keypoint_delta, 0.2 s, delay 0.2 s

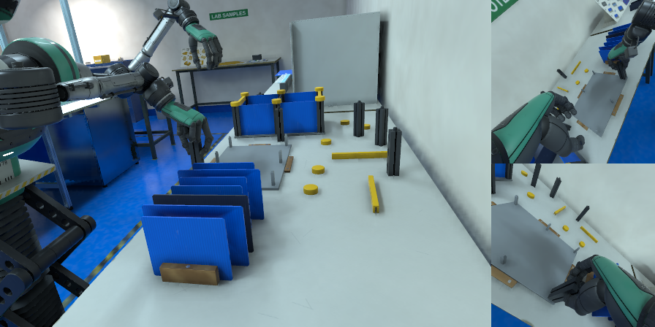R -158 274 862, 0 100 -2, 98 0 -19, 21, tips 15 29 124, 24 65 125, 6 64 125, -10 42 56, -22 42 51. L -146 85 1178, 0 100 0, -73 1 68, 42, tips 15 -19 124, 21 -75 125, 4 -76 125, -12 -76 122, -27 -78 109. Base. Camera 1184, -4 35 93, 100 10 0

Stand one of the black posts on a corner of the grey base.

R500508500515501498486501503t501517495i499492497m500490496r500500500l500500500 L500500500496500503503500497t500500500i500500500m500499499r500500500l500500500
